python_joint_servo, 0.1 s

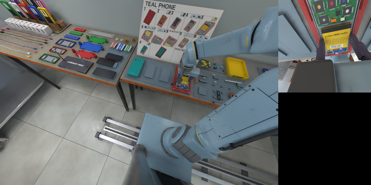R joints 24 11 42 128 -26 51 13, 403 76 847, 2 -2 -100, 1 -100 2, 57. Torso joints 343. Base. Camera 0 204 1310, 44 14 -89, 31 -95 0
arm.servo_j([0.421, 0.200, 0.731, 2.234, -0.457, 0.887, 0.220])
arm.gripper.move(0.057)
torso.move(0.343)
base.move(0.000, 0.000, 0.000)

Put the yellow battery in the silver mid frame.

arm.servo_j([0.423, 0.215, 0.731, 2.245, -0.447, 0.868, 0.223])
arm.gripper.move(0.051)
torso.move(0.341)
